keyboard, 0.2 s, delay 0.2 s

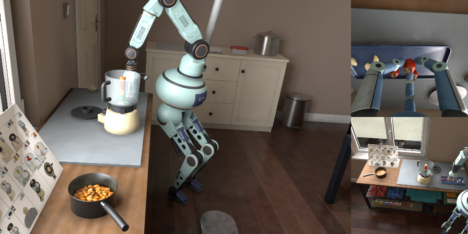R -215 627 1744, -2 100 -1, -42 -2 -91, 24, tips 0 -20 146, 18 10 147, -17 10 146. Base. Camera 694, 3 39 92, 100 -9 0

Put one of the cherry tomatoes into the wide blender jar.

> a1 r44 s20 j2 x14
